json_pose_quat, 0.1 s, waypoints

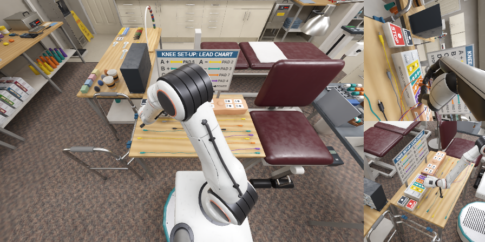R 618 247 148, 30 -56 -78, 93 35 11, 0, tips 25 53 155, 27 78 157, 9 64 89, -14 62 79, -32 59 72. Base. Head 0 54. Camera 14 158 864, 58 0 -81, 0 -100 0
{"arm": {"position": [0.618, 0.247, 0.148], "rotation": [0.302, 0.549, 0.766, -0.146], "gripper": 0.000, "thumb": [0.025, 0.053, 0.155], "index": [0.027, 0.078, 0.157], "middle": [0.009, 0.064, 0.089], "ring": [-0.014, 0.062, 0.079], "little": [-0.032, 0.059, 0.072]}, "base": [0.000, 0.000, 0.000], "head": [0.001, 0.951]}

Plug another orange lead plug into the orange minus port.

{"arm": {"position": [0.648, 0.224, 0.150], "rotation": [0.389, 0.499, 0.748, -0.202], "thumb": [0.028, 0.073, 0.144], "index": [0.030, 0.059, 0.145], "ring": [-0.015, 0.061, 0.079], "little": [-0.031, 0.059, 0.072]}, "head": [-0.008, 0.945]}
